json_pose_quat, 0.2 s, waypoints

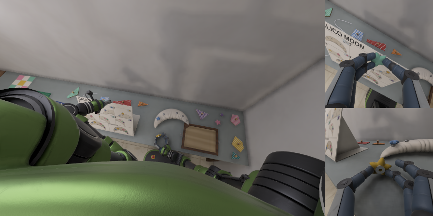R 284 80 24, 78 61 -14, 61 -79 0, 34, tips 0 -19 145, 12 44 146, -12 20 147. L 368 436 332, 57 15 -81, 40 -91 11, 14, tips 0 16 145, 12 -15 146, -12 -15 146. Base. Head 11 64. Camera 92 13 985, 43 8 -90, 19 -98 0
{"right": {"position": [0.284, 0.080, 0.024], "rotation": [0.213, -0.715, -0.244, -0.620], "gripper": 0.034, "thumb": [0.000, -0.019, 0.145], "index": [0.012, 0.044, 0.146], "middle": [-0.012, 0.020, 0.147]}, "left": {"position": [0.368, 0.436, 0.332], "rotation": [0.010, -0.927, -0.213, -0.308], "gripper": 0.014, "thumb": [0.000, 0.016, 0.145], "index": [0.012, -0.015, 0.146], "middle": [-0.012, -0.015, 0.146]}, "base": [0.000, 0.000, 0.000], "head": [0.193, 1.119]}

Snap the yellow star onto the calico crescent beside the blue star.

{"right": {"position": [0.283, 0.080, 0.024], "rotation": [0.213, -0.716, -0.244, -0.618], "gripper": 0.019, "thumb": [0.000, -0.016, 0.144], "middle": [-0.012, 0.014, 0.145]}, "left": {"position": [0.368, 0.437, 0.332], "gripper": 0.000, "thumb": [0.000, 0.003, 0.140], "index": [0.012, -0.001, 0.140], "middle": [-0.012, -0.004, 0.142]}}
